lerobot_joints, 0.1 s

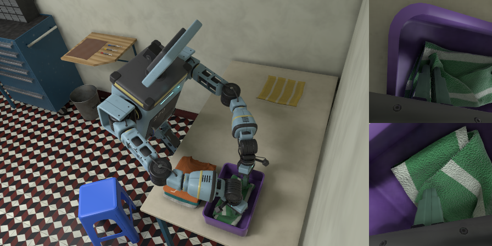R joints 101 22 -87 49 -96 79 -56, 651 -225 806, 0 6 -100, -99 13 1, 0. L joints 103 -2 -95 47 -89 60 57, 620 -63 810, 11 -31 -95, 14 -94 32, 5. Torso joints 416. Base. Camera 1015 -829 2118, -49 51 -70, 80 58 -13
{"right_j1.pos": 101.4, "right_j2.pos": 22.2, "right_j3.pos": -86.6, "right_j4.pos": 49.1, "right_j5.pos": -95.5, "right_j6.pos": 78.5, "right_j7.pos": -55.5, "right_grip.pos": 0, "left_j1.pos": 103.1, "left_j2.pos": -1.7, "left_j3.pos": -95.4, "left_j4.pos": 47.4, "left_j5.pos": -88.7, "left_j6.pos": 60.2, "left_j7.pos": 56.5, "left_grip.pos": 4, "t1.pos": 416.4, "forward.pos": 0.0, "left.pos": 0.0, "turn_left.pos": 0.0}

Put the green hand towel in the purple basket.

{"right_j1.pos": 101.3, "right_j2.pos": 21.9, "right_j3.pos": -86.4, "right_j4.pos": 47.0, "right_j5.pos": -95.3, "right_j6.pos": 78.8, "right_j7.pos": -55.0, "right_grip.pos": 0, "left_j1.pos": 103.0, "left_j2.pos": -1.9, "left_j3.pos": -95.5, "left_j4.pos": 47.1, "left_j5.pos": -88.7, "left_j6.pos": 60.3, "left_j7.pos": 56.4, "left_grip.pos": 5, "t1.pos": 416.2, "forward.pos": 0.0, "left.pos": 0.0, "turn_left.pos": 0.0}
